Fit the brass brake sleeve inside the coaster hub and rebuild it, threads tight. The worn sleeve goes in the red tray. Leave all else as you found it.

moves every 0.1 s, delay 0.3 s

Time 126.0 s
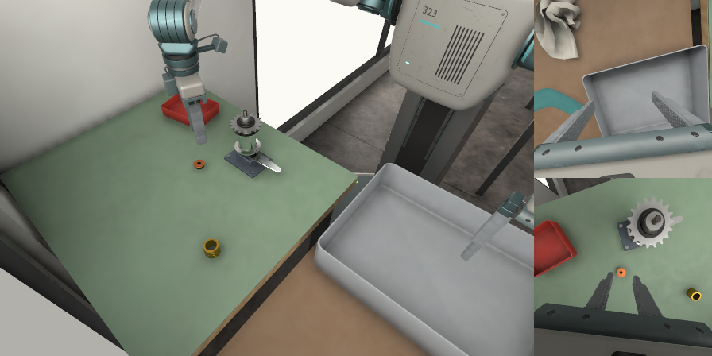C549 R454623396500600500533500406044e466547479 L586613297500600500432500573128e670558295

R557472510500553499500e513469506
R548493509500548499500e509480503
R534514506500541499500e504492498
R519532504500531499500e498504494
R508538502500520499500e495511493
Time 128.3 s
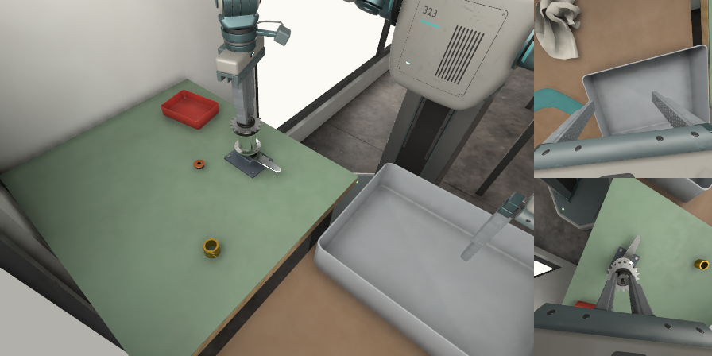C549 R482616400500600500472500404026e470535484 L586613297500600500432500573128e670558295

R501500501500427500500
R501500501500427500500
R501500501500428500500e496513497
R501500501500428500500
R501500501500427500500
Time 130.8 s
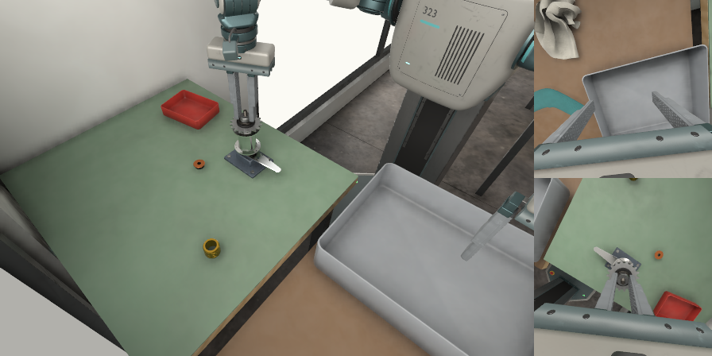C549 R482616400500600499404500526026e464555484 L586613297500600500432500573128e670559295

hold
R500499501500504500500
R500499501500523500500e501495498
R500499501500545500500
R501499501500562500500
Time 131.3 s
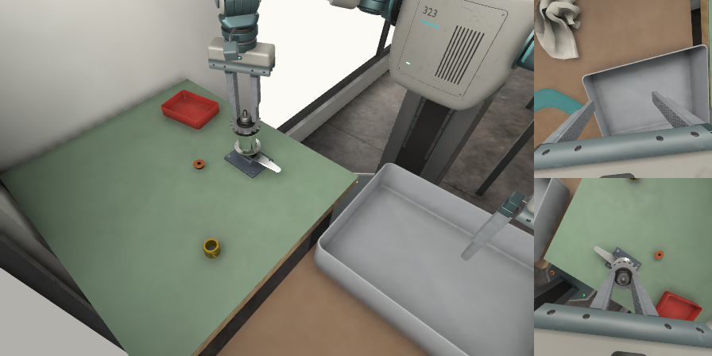C549 R482616400500600500404500526036e464555484 L586613297500600500432500573128e670559295

R501499501500568500500e502491498
R501499501500570500500
R500499501500570500500
R501499501499570500500
R500499501499570500500e502491499
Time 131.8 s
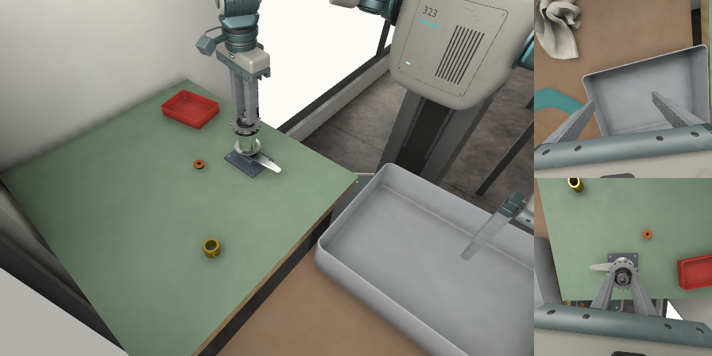C549 R482616400500600500446500584036e465553484 L586613297500600500432500573128e670559295

R500499501500570500500
R500499501500570500500
R501499501500570500500e503490497
R501499501500570500500
R501499501500571500500
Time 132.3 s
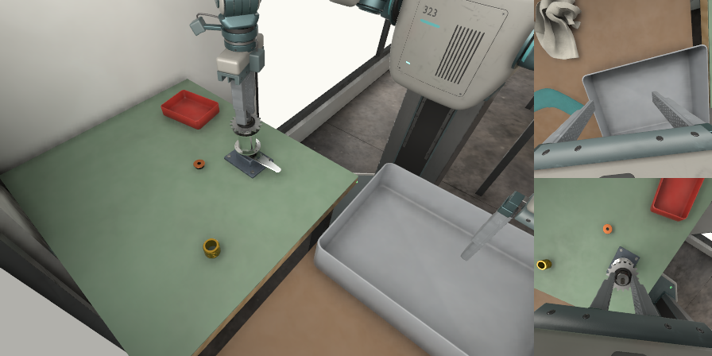C549 R482616400500600500545500589036e466549484 L586613297500600500432500573128e670558295

R501499501500572500500
R500500501500573501500e503489498
R500500501500573501500
R500499501500573501500
R501499501499573500500e504488499
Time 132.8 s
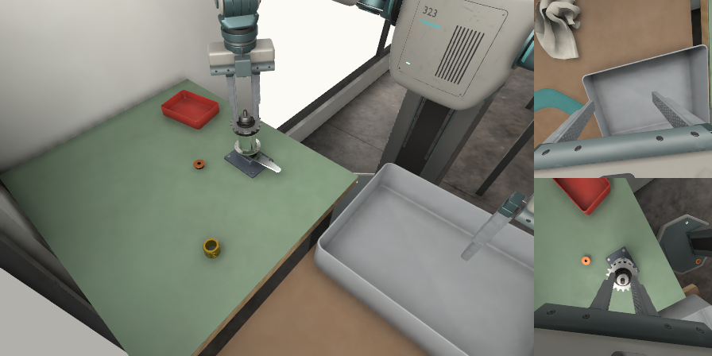C549 R482616400500600501600500504036e467545484 L586613297500600500432500573128e670559295

R501499501499573500500
R501499502500574500500
R501499502500574500500e505487497
R500499501500574500500
R500499501500573500500
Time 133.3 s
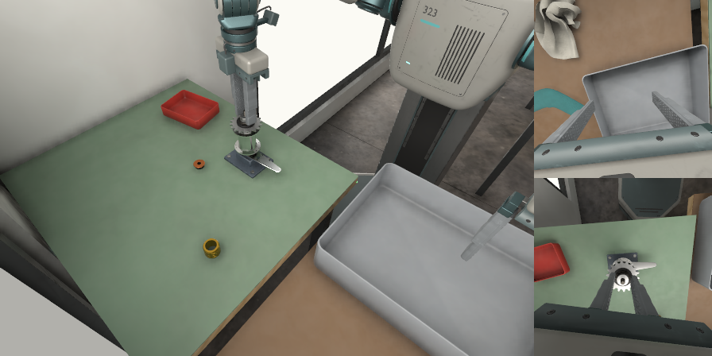C549 R482616400500600500550500413036e468539484 L586613297500600500432500573128e670558295

R501499501500573500500e506486496
R501499501500563500500
R500499501500542500500
R500499501500521500465
hold
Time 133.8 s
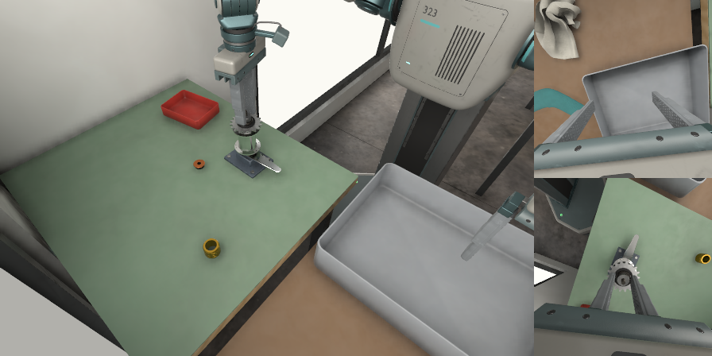C549 R482616400501600500455500411036e470534484 L586613297500600500432500573128e670558295

hold
hold
R501499502500489500500
R501499502500466500500
R501499502500443500500e495512498
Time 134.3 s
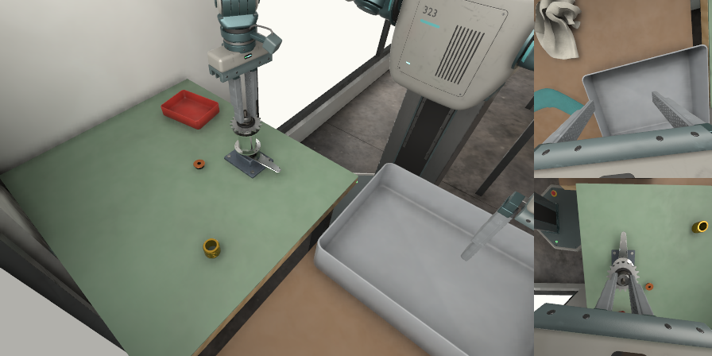C549 R482616400500600500425500434025e472531483 L586613297500600500432500573128e670558295

R501499502500430500500
R501499502500426500500
R501499502500426500500
R501499502500426500500e495514498
R501499501500426500500
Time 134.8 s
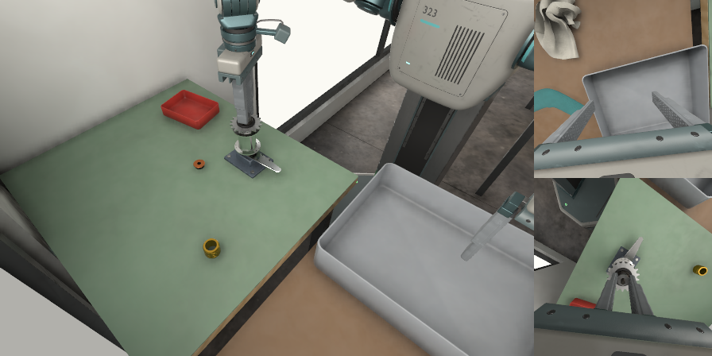C549 R482616400500600500480500402025e470534484 L586613297500600500432500573128e670558295

R501499501500427500500
R501499501500428500500e496513497
R501499501500429500500
R501499501500429500500
R501499501500429500500e497511498
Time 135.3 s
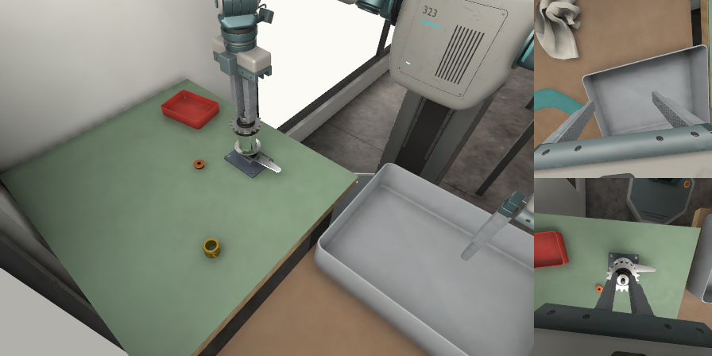C549 R482616400500600500578500437025e468540484 L586613297500600500432500573128e670558295

R501499501500429500500
R501499501500430500500
R501499501500430500500e497510498
R501499501500430500500
R501499501500429500500
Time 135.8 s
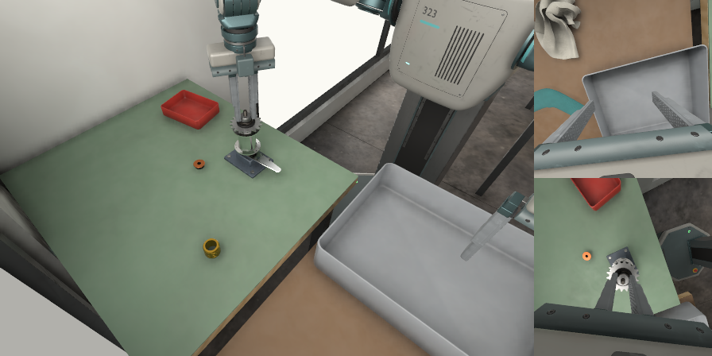C549 R482616400500600500593500537025e467545484 L586613297500600500432500573128e670559295

R501499501500429500500e498509497
R501499501500429500500
R501499501500430500500
R501499501500430500500
R501499501500430500500e498509498
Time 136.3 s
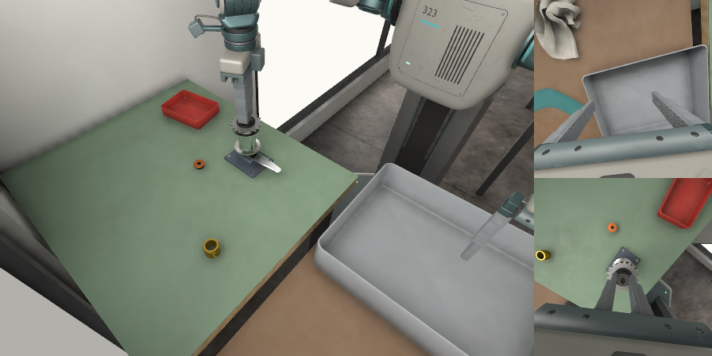C549 R482616400499600500524500597025e465550484 L586613297500600500432500573128e670558295

R501499501500429500500
R501499501500429500500
R501499502500444500500
R501499502500467500500e500502497
hold
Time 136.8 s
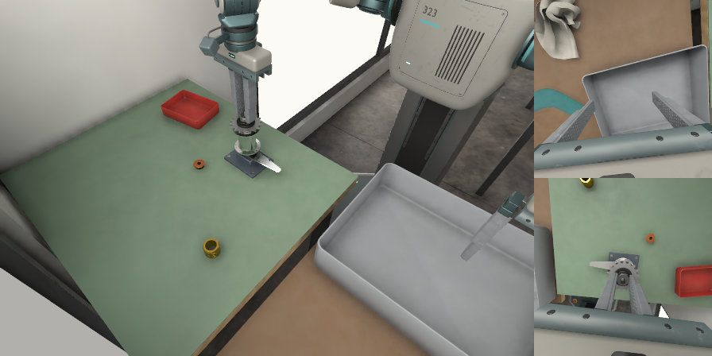C549 R482616400500600499421500561025e464553484 L586613297500600500432500573128e670558295

hold
hold
R501499502500500500510
hold
hold
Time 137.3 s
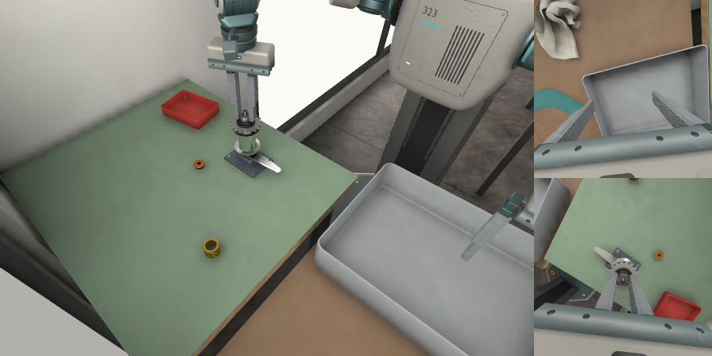C549 R482616400500600499403500526025e464555484 L586613297500600500432500573128e670559295

R500500501500515500500
R500500500500537500500
R500500500500557500500
R501499501500567500500e502491498
R501499501500570500500
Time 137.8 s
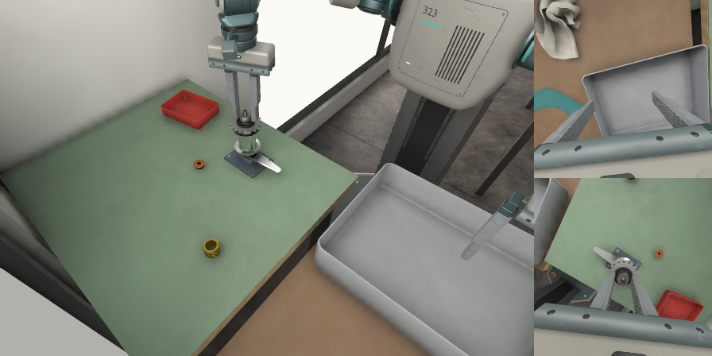C549 R482616400500600499406500534035e464555484 L586613297500600500432500573128e670558295

R501499501500570500500
R501499501500570500500
R500499501500570500500e502491499
R500499501500570500500
R500499501500570500500
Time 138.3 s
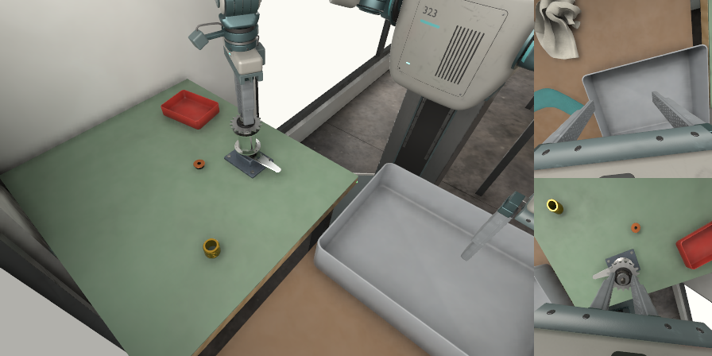C549 R482616400500600500476500597035e465552484 L586613297500600500432500573128e670559295

R501499502500570500500e502491499
R501499501499570500500
R501499501499570501500
R501500502500571500500e503490498
R500499501500572500500
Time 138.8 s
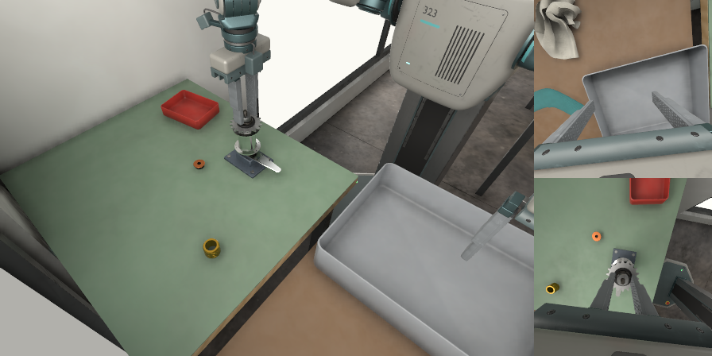C549 R482616400500600501572500569035e466548483 L586613297500600500432500573128e670558295

R500499501500573500500
R500499501500574500500e504489498
R501499501500574500500
R501499501500574500500
R501499501500573500500e504487498
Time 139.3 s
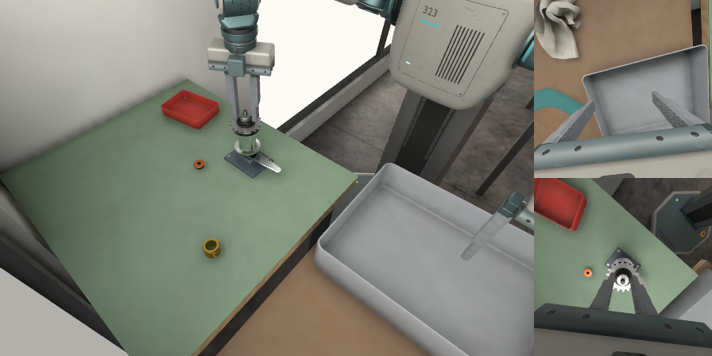C549 R482616400500600501595500470035e467543484 L586613297500600500432500573128e670558295

R501499501500573500500
R500499502500573501500
R500499501500574501500
R500499501500574500500e506486497
R501499501500570500500
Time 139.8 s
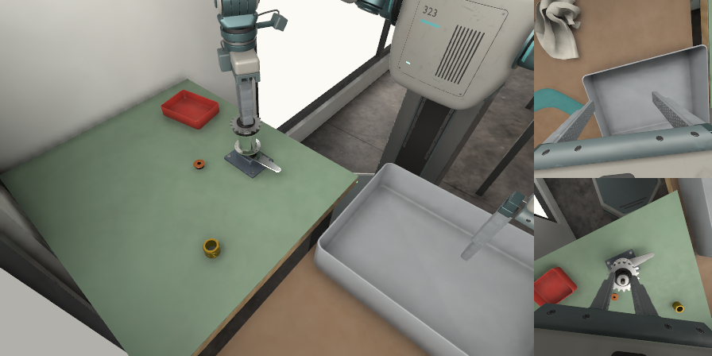C549 R482616400501600500517500401035e469538484 L586613297500600500432500573128e670558295

R501499501500551500500
R501499501500529500465
R500499501
hold
hold
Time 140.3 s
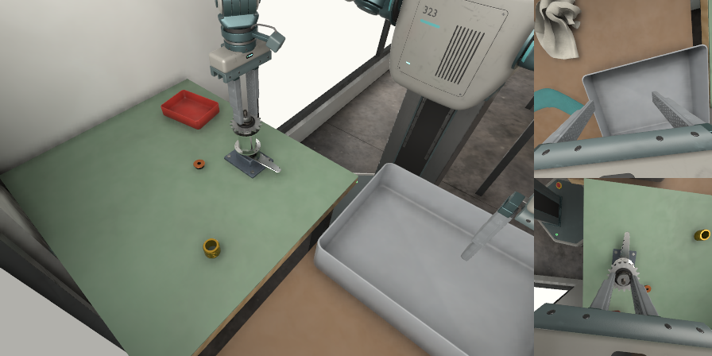C549 R482616400500600500428500430034e471532483 L586613297500600500432500573128e670558295

R501499502500496500500
R501499502500475500500
R501499502500452500500
R501499502500434500500e494515498
R500499502500428500500
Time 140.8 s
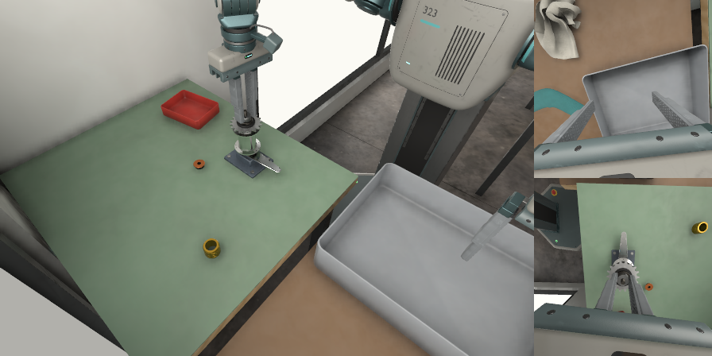C549 R482616400500600500426500432025e471531483 L586613297500600500432500573128e670558295

R500499502500426500500e495513498
R500499502500426500500
R500499502500426500500
R500499501500426500500e496513497
R500499501500427500500
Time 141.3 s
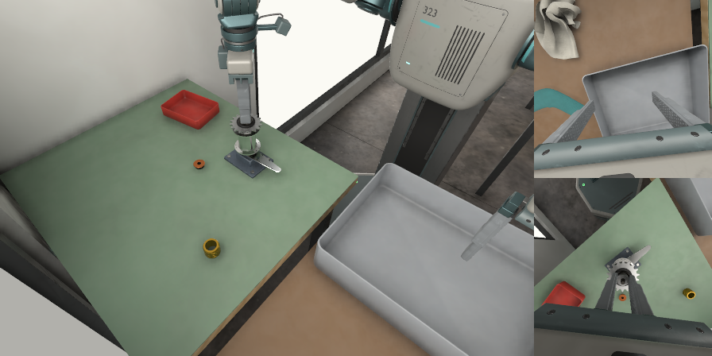C549 R482616400500600500514500401025e469537484 L586613297500600500432500573128e670558295

R500499501500428500500
R500499501500429500500
R501499501500429500500e497510497
R501499501500430500500
R501499501500430500500
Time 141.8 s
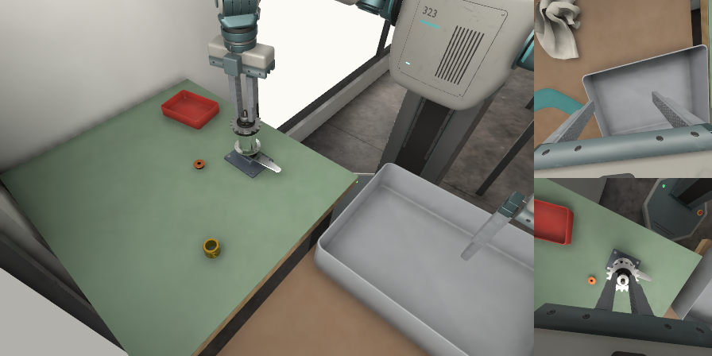C549 R482616400500600500590500457025e467542484 L586613297500600500432500573128e670559295

R501499501500430500500
R501499501500429500500e497510498
R501499501500429500500
R502499501500429500500
R502499501500430500500e498510498
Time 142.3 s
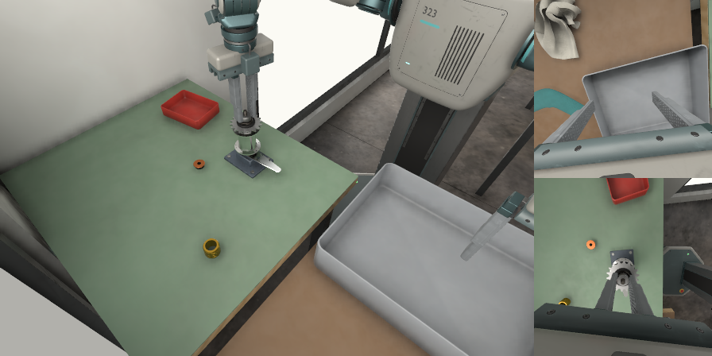C549 R482616400500600500576500565025e466547484 L585613297500600500432500573128e670559295

R502499501500430500500
R502499501500430500500
R502499501500429500500e498509498
R502499501500429500500
R502499502500429500500
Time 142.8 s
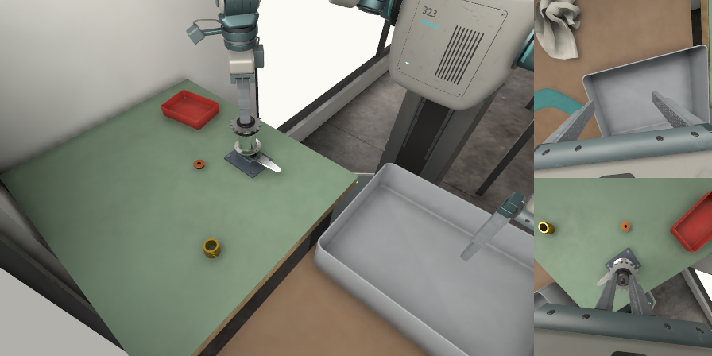C549 R481616400499600500491500600025e465551484 L585613297500600500432500573128e670559295

R502499502500436500500e499507497
R502499502500457500500
hold
hold
hold
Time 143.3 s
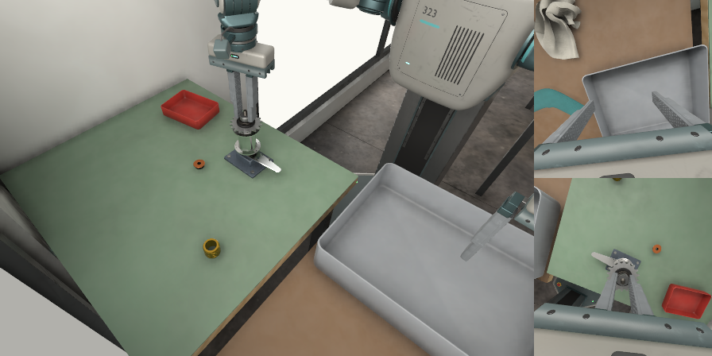C549 R482616400500600499407500536025e464555484 L586613297500600500432500573128e670558295

hold
R501499502501500500510
hold
hold
R500500501500501500500
R500500501500508500500
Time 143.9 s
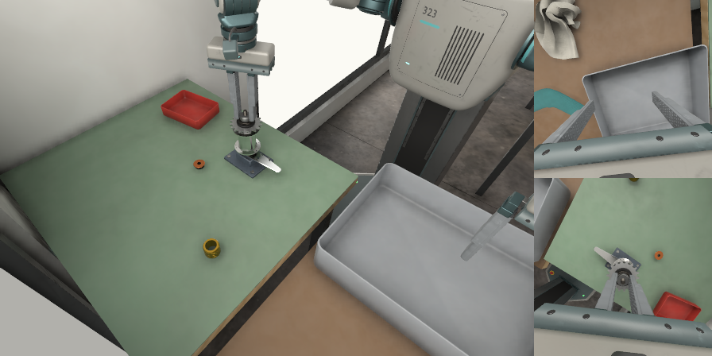C549 R482616400500600499403500525034e464555484 L586613297500600500432500573128e670559295

R500500501500528500500
R501499501500550500500
R501499501499564500500e501494501
R501499501499569500500
R500499501500570500500e502490500
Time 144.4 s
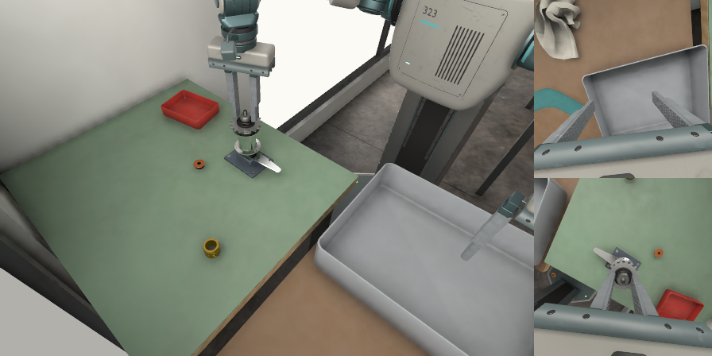C549 R482616400500600500405500530035e464555483 L586613297500600500432500573128e670559295

R500499501500570500500
R500499501500570500500
R501499501500570500500e502491499
R501499501500570500500
R501499501500570500500
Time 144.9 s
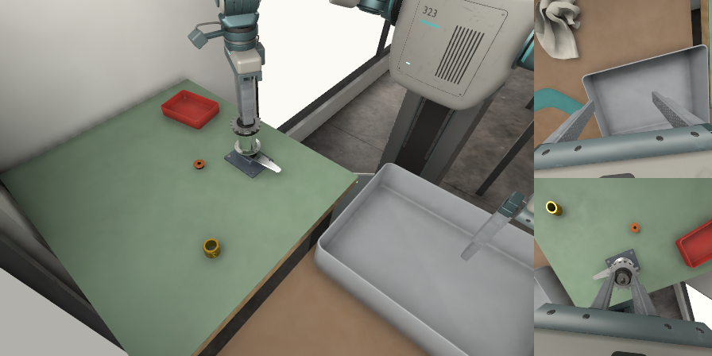C549 R482616400500600500479500598035e465551484 L586613297500600500432500573128e670559295

R500499502500570500500e502492499
R500499501499570500500
R500499501499571500500e503489499
R501499501500572500500
R501499501500573500500
